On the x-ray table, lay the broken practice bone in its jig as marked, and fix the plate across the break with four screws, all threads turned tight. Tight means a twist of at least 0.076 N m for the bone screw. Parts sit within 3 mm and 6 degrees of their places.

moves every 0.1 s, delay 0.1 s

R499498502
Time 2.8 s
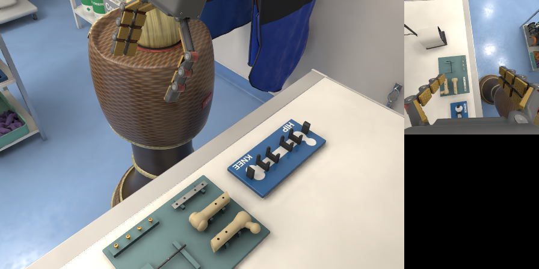C546 R478593369462590479438492578132e474484473

B496501500
B484505500
B470511500
B457515499
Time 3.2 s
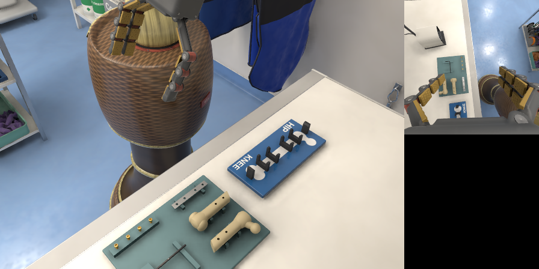C546 R474593373462590480438491578132e469483479

B448518499
B445518499
B448518500
B455515500
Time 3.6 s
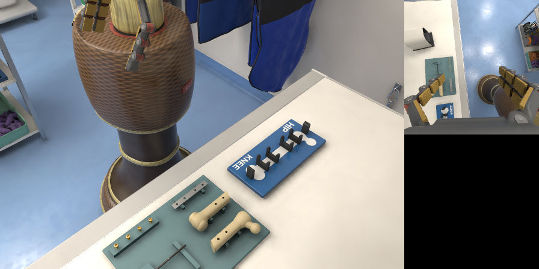C546 R456592392462590479438492578132e453484496

R504501497 B467511499
B482506499
hold
hold
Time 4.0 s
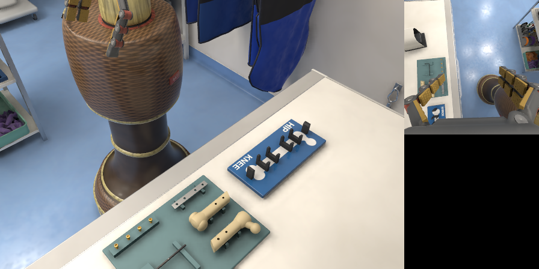C546 R450592399462590479438492578132e447484502

hold
hold
hold
hold
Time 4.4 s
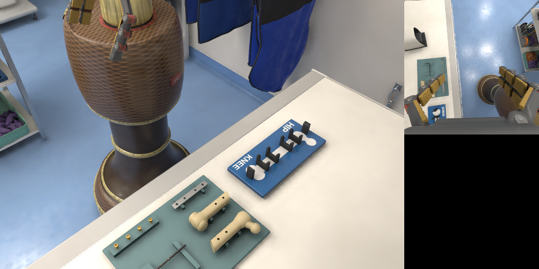C546 R451593398462590479438492578132e447484502

hold
hold
hold
hold
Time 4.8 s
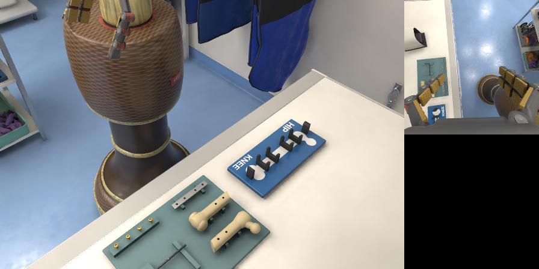C546 R451593398462590479438492578132e447484502

hold
R499501502
R499506502e501508499
R500512502e500515499
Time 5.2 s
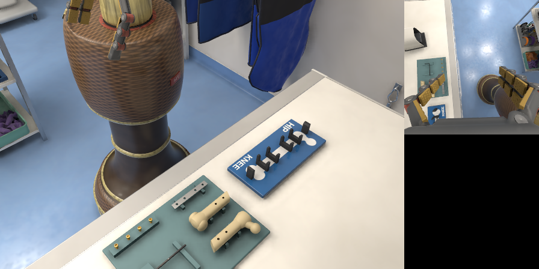C546 R451593398462590479438492578132e447484502

R500517502e500520500
R500519501e501521499
R499524501e501522497
R499525501e501522496
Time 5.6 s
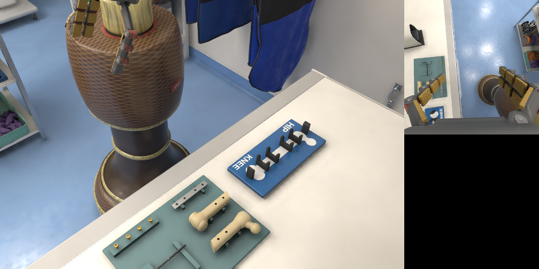C546 R451603398462590479438492578132e447493502

R499522502e501522498
R500519502e500522499
R500519502e500522499
R500520501e501522498
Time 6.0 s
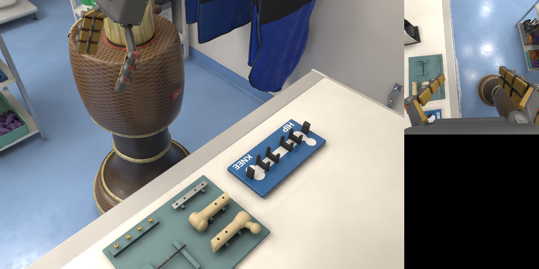C546 R451613398462590479438492578132e447503502

R499519501e500521499
R499519501e501521499
R499519502e500521499
R500520502e501521499
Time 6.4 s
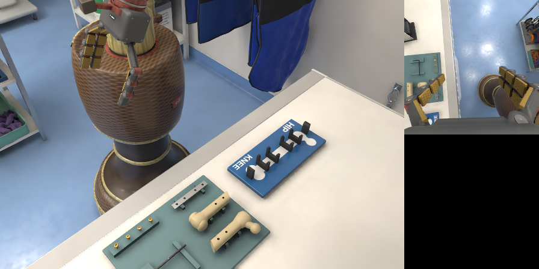C546 R451622398462590479438492578132e447512502

R500518501e501521499
R500519501e501521499
R499518501e500521500
R499520502e500521499
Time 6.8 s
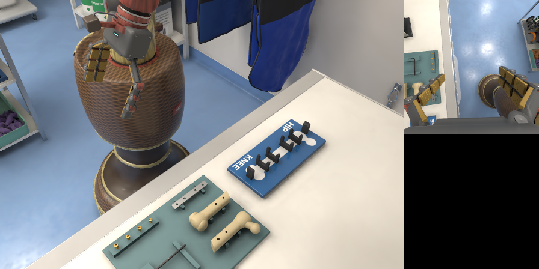C546 R451631398462590479438492578132e447520502

R500519502e501521499
R500519502e501521499
R500518501e500521499
R499519501e500521499
